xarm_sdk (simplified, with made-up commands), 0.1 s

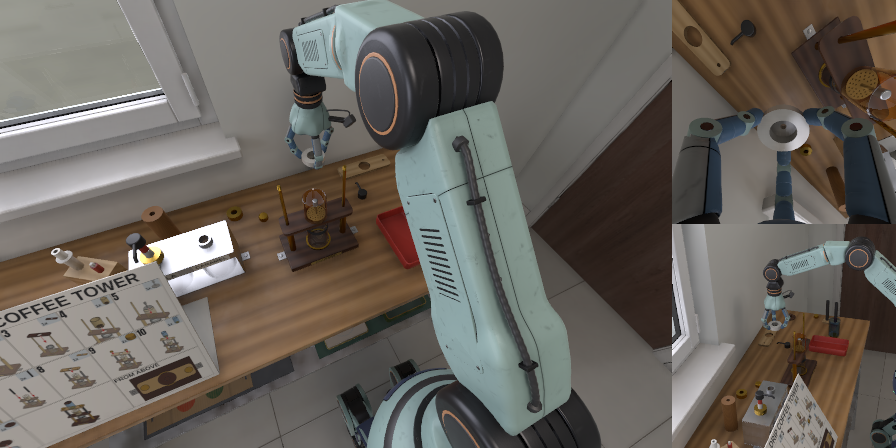R 585 10 217, 1 0 -100, -41 91 -1, 51, tips 0 -34 146, 29 16 146, -29 16 146. Base. Camera 41 181 713, 53 -23 -81, -40 -92 0
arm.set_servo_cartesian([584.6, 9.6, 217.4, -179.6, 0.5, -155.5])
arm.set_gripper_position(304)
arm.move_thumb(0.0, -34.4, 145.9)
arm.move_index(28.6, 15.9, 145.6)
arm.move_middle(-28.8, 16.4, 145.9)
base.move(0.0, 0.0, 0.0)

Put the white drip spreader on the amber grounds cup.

arm.set_servo_cartesian([540.4, 25.9, 256.7, -180.0, 0.1, -153.3])
arm.set_gripper_position(214)
arm.move_thumb(0.0, -26.1, 143.5)
arm.move_index(16.7, 10.9, 142.6)
arm.move_middle(-16.5, 9.5, 141.4)
base.move(0.0, 0.1, 0.0)
